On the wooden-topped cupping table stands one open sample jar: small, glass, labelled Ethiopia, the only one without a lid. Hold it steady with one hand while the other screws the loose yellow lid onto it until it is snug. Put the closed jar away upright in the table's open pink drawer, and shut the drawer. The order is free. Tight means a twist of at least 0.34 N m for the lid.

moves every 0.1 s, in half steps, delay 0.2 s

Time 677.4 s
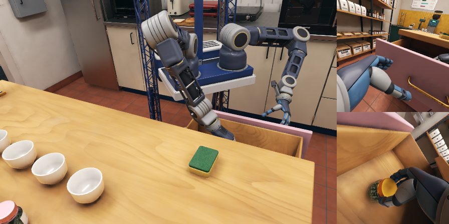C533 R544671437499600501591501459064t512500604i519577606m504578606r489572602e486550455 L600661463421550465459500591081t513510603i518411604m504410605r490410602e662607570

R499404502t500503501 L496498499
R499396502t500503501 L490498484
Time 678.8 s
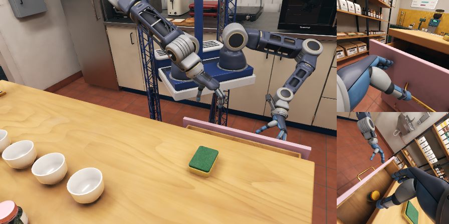C533 R524612437499600500591501459072t513497605i518582606m504582606r490582602e451531501 L582661429421550465459500591081t513510603i516414605m504410605r490410602e659613525

L453498429i503493497
L460498439i504493497e465510437
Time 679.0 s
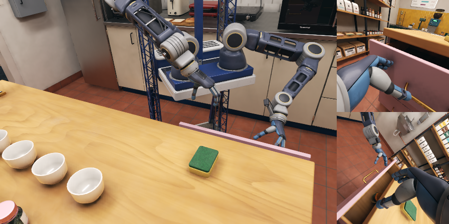C533 R522611437499600500591501459072t513497605i518582606m504582606r490582602e450531502 L577661420421550465459500591081t513510603i517413605m504410605r490410602e655613516

R499500502 L466498447e470508449
L473496458
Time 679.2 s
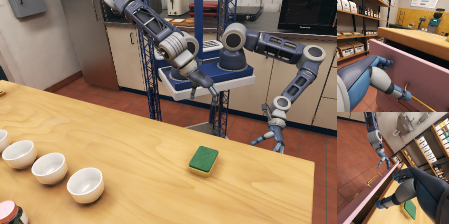C533 R522611437499600500591501459072t513497605i518582606m504582606r490582602e450531502 L573661413421550465459499591081t513510603i517412604m504410605r490410602e652614509

L477496466
L481496473
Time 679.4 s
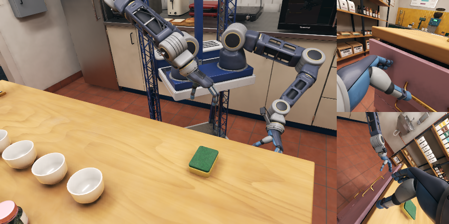C533 R522611437499600500591501459072t513497605i518582606m504582606r490582602e450531502 L570661408421550465459499591081t513510603i517411604m504410605r490410602e649614504

L484496478
L488496484i504494497
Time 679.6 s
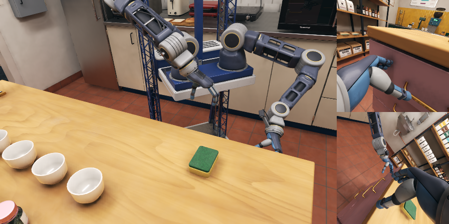C533 R522611437499600500591501459072t513497605i518582606m504582606r490582602e449531502 L568661405421550465459499591081t513510603i517411604m504410605r490410602e647614502

L491496489
L492496491
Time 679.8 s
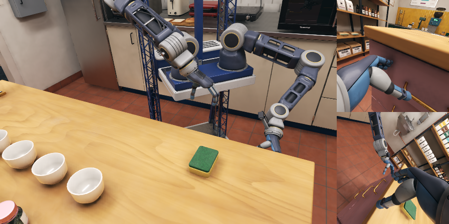C533 R522611437499600500591501459072t513497605i518582606m504582606r490582602e450531502 L567661403421550465459499591081t513510603i517411604m504410605r490410602e646614500

L494496492
L494496494
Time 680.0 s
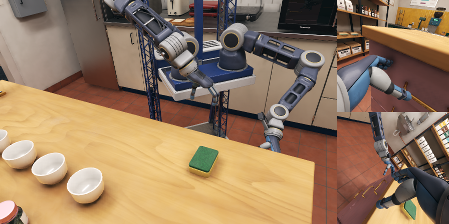C533 R522611437499600500591501459072t513497605i518582606m504582606r490582602e450531502 L566661402421550465459499591081t513510603i517411604m504410605r490410602e646614499

L494496494i505494498
L495496494
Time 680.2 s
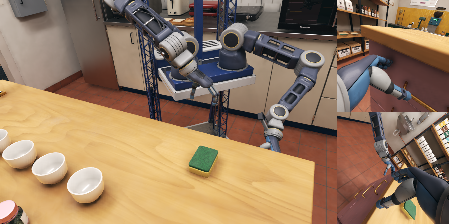C533 R522611437499600500591501459072t513497605i518582606m504582606r490582602e450531502 L566661401421550465459499591081t513510603i517411604m504410605r490410602e645614498

L494496494
L492498493
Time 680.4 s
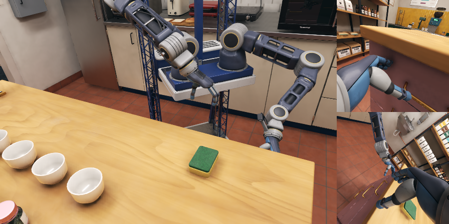C533 R522611437499600500591501459072t513497605i518582606m504582606r490582602e450531502 L566661401421550464458499591081t513510603i517411604m504410605r490410602e645614498

L490498493
L488498492i506492497
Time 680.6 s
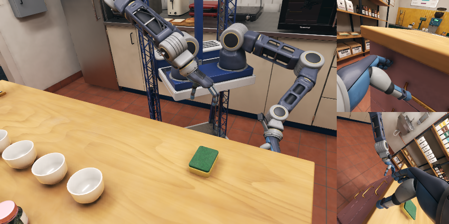C533 R522611437499600500591501459072t513497605i518582606m504582606r490582602e450531502 L566661400422550464458499591081t513510603i517412605m504410605r490410602e645614498

L488498492
Li506490496
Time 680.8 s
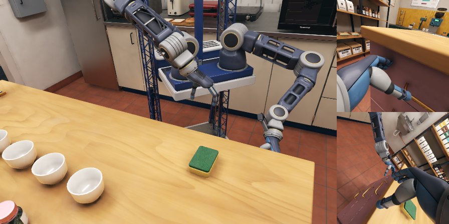C533 R522611437499600500591501459072t513497605i518582606m504582606r490582602e450531502 L566661400422550463457500590081t513510603i517414605m504410605r490410602e645614498

Li507489496
hold
Li508488495
hold
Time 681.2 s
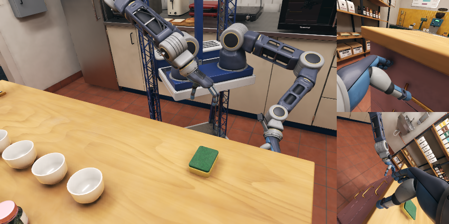C533 R522611437499600500591501459072t513497605i518582606m504582606r490582602e450531502 L566661400422550463457500590081t513510603i516414605m504410605r490410602e645614498

Li508487494
hold
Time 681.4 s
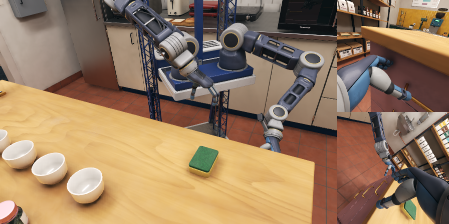C533 R522611437499600500591501459072t513497605i518582606m504582606r490582602e450531502 L566661400422550463457500590081t513510603i517414605m504410605r490410602e645614498

R497500501 Li509486494
L488498492i509488496
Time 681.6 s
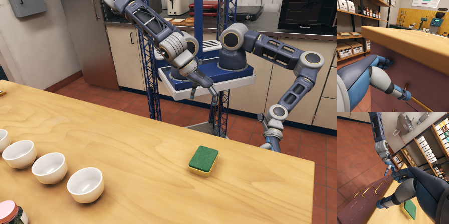C533 R522611437499600500591501459072t513497605i518582606m504582606r490582602e450531502 L566661400422550463457500590081t513510603i517413604m504410605r490410602e645614498

hold
Li509490496
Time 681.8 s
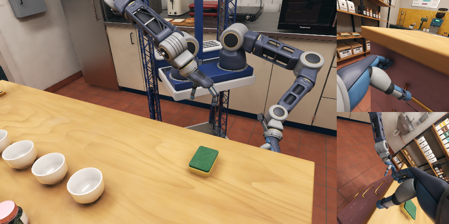C533 R522611437499600500591501459072t513497605i518582606m504582606r490582602e449531502 L566661400422550463457500590081t513510603i517413604m504410605r490410602e645614498

Li509488494
L487498496i509488495
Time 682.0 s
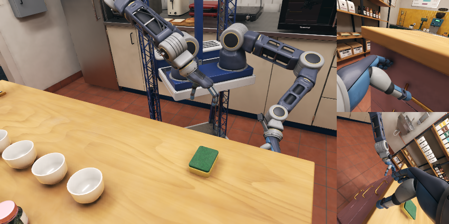C533 R522611437499600500591501459072t513497605i518582606m504582606r490582602e449531502 L566661400422550462456500590081t513510603i517414605m504410605r490410602e645614498

L493496508i509489496
L504494522i509492498
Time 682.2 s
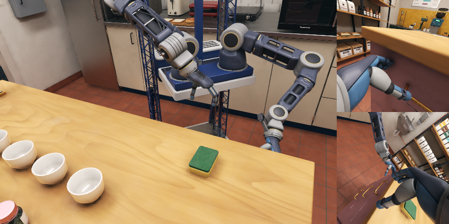C533 R522611437499600500591501459072t513497605i518582606m504582606r490582602e449531502 L566661400422550462456500590081t513510603i517414604m504410605r490410602e645614498

L518490541i507498499
L531490560i500503502
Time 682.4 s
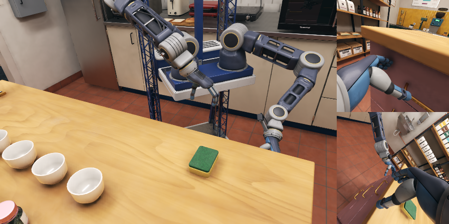C533 R521611437499600500591501459072t513497605i518582606m504582606r490582602e449531502 L566661401421550463457499591081t513510603i521409602m504410605r490410602e646614499

R499498502 L539490569i494504502
L537490564i493503502
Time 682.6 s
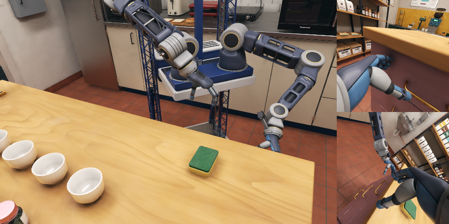C533 R521611437499600500591501459072t513497605i518582606m504582606r490582602e449531502 L568660406421550464459500591081t513510603i525407602m504410605r490410602e650613505

L527492548
L516496530
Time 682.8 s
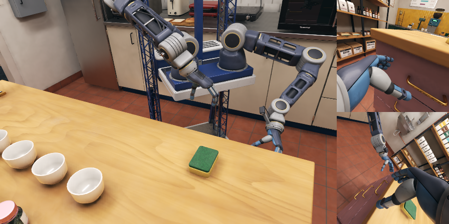C533 R521611437499600500591501459072t513497605i518582606m504582606r490582602e449531502 L573659413421550465459500591081t513510603i521409603m504410605r490410602e654612511

L506496514
hold
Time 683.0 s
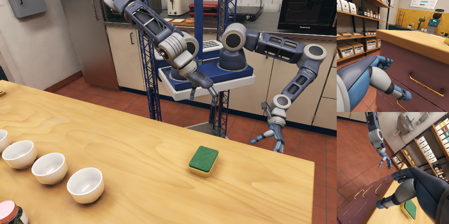C533 R521611437499600500591501459072t513497605i518582606m504582606r490582602e449531502 L575658418421550465459500591081t513510603i518410604m504410605r490410602e655611515

hold
R499498504
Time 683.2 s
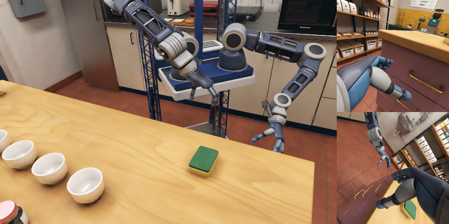C533 R521611437499600500591501459072t513497605i518582606m504582606r490582602e449531502 L575658419421550465459500591081t513510603i518411604m504410605r490410602e656611515

hold
L501498503
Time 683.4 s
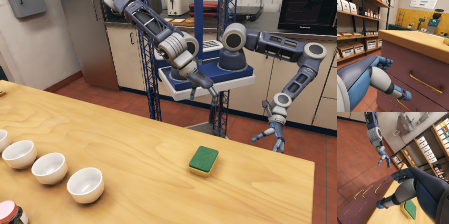C533 R521611437499600500591501459072t513497605i518582606m504582606r490582602e449531502 L575658419421550465459500591081t513510603i518411604m504410605r490410602e656611515

hold
hold
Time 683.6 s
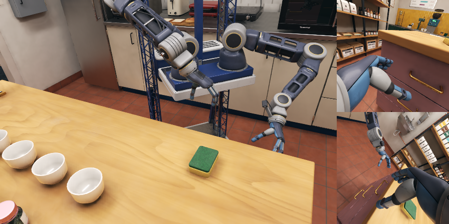C533 R521611437499600500591501459072t513497605i518582606m504582606r490582602e449531502 L576658419421550465459500591081t513510603i518411604m504410605r490410602e656611515

hold
hold
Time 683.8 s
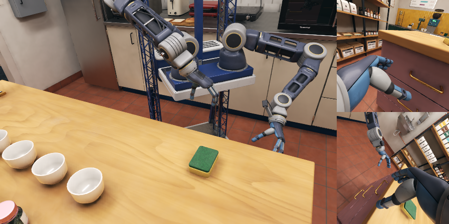C533 R521611437499600500591501459072t513497605i518582606m504582606r490582602e449531502 L576658419421550465459500591081t513510603i518411604m504410605r490410602e656611515

hold
hold
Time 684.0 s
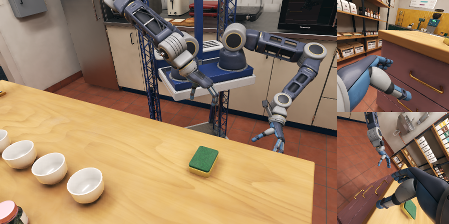C533 R521611437499600500591501459072t513497605i518582606m504582606r490582602e449531502 L576658419421550465460500591081t513510603i518411604m504410605r490410602e656611515

hold
hold
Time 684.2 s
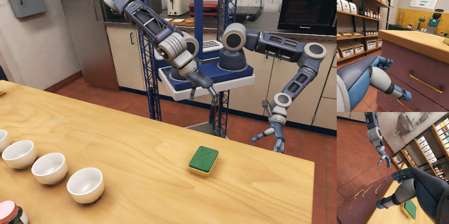C533 R521611437499600500591501459072t513497605i518582606m504582606r490582602e449531502 L576658419421550465460500591081t513510603i518411604m504410605r490410602e656611515

hold
hold
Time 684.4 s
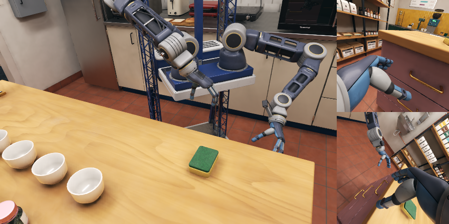C533 R521611437499600500591501459072t513497605i518582606m504582606r490582602e449531502 L576658419421550465460500591081t513510603i518411604m504410605r490410602e656611515

hold
hold
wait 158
done
